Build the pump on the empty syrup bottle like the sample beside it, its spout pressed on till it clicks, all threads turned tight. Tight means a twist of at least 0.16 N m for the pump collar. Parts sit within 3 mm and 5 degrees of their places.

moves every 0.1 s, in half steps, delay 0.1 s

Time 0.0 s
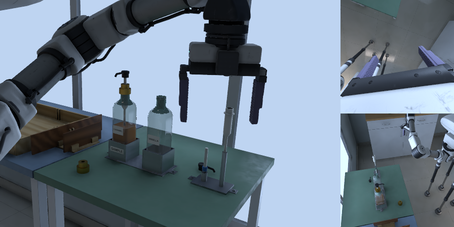C516 R525541384501600502600498501110e453513431

hold
B505499500
B518497500
B533495500
B540493500
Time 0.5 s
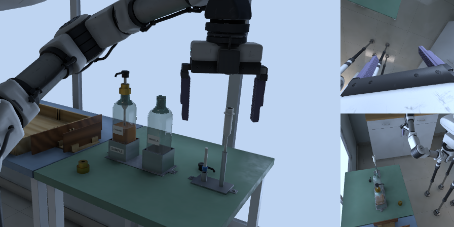C516 R528541392502600502600498501110e456513436

B534494500
B518497500
hold
hold
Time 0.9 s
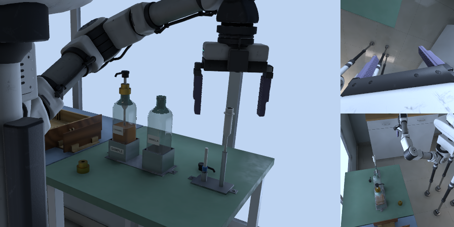C516 R531541398502600502600498501110e460513445

hold
hold
hold
hold
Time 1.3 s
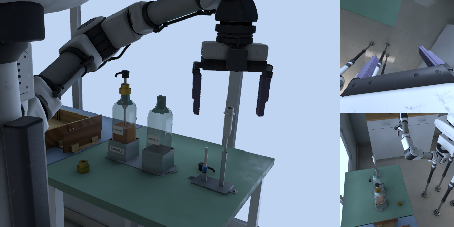C516 R531541398501600502600498501110e460513444

R502500517503504500460
R505500541506506500460
R509498570508510500460
R511498590511514501500
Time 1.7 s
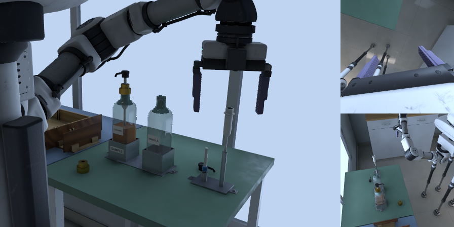C516 R533541407502600506600499496108e458513445

R515498608513518499500e482516513
R516498618516520499460e480516513
R517498623517522498464e481514512
R518500624519524497500
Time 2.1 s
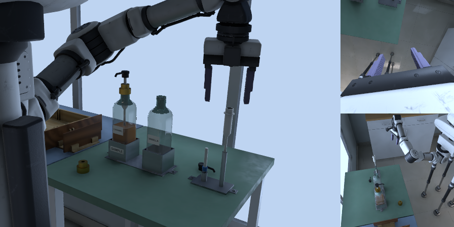C516 R536541431504599515598499481051e454516448

R521502624520526495500
R521504624522526494500
R521506621524528491500
R522508616524532491500
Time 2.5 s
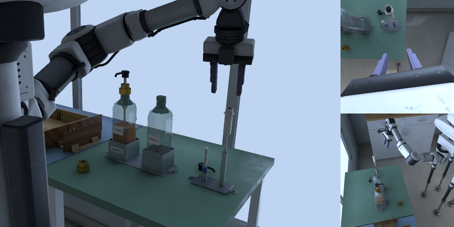C516 R540542452510596526594499466050e450518450

R521510606526534490500
R520514593525534488500
R518516576523532487500e467534517
R518518562522532485500
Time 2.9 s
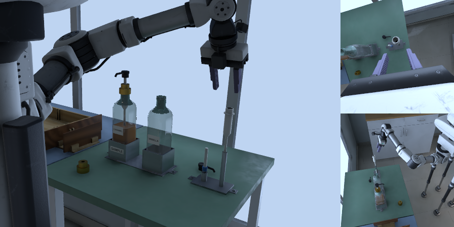C516 R543545471524590537584500445050e444523452

R518518543519530485500
R513518529518528487500
R509514513513520488500
R507512507509514492500
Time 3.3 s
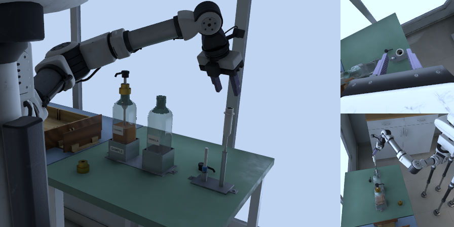C516 R546548477539582541572500431050e437530455

R504506502504508496500
hold
hold
R504516502500500500492
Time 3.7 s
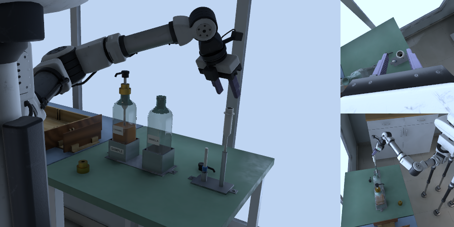C516 R546549478542581541569500428050e436531455

R508532503
R511546503499500501500
R511548503
R507542502
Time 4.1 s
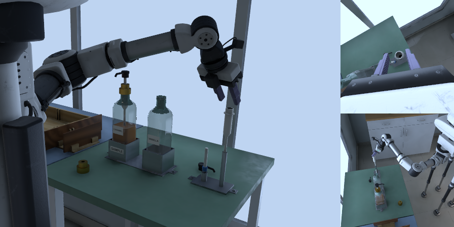C516 R549558478542581540569500428042e437535456

R503530500500502500500
R500516500
hold
hold
